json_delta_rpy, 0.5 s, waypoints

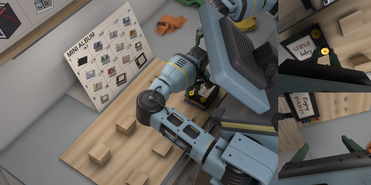R 431 -280 155, 0 -1 -100, 100 0 0, 110. L 399 -85 64, 2 1 -100, 61 79 2, 31. Base. Camera 15 846 1224, 37 -53 -76, -82 -58 0

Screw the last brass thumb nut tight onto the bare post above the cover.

{"right": {"position": {"x": -0.1, "y": -0.2, "z": 0.7}, "rotation": {"roll": -0.1, "pitch": -0.4, "yaw": 0.0}}, "left": {"position": {"x": 0.6, "y": 0.1, "z": 0.5}, "rotation": {"roll": -1.1, "pitch": 0.0, "yaw": 67.3}}, "base": {"forward": -0.5, "left": 0.3, "turn_left": 0.0}}
